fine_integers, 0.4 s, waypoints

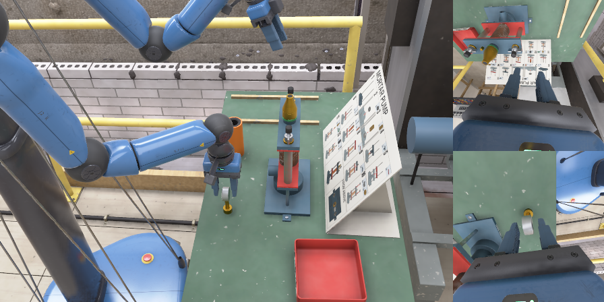R 439 -32 89, 0 0 -100, -99 12 0, 40. L 602 188 415, 38 -12 -92, 33 94 2, 34. Base. Camera 521 -893 1048, -6 73 -68, 100 1 -8
43868,-3179,8935,20835,-23497,66,4004,60182,18794,41482,4636,26987,-707,3398,0,0,0

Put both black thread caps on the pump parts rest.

47989,-3107,23503,15786,-27241,105,3404,61416,16188,38070,6550,28020,-314,3398,2,-8,-2
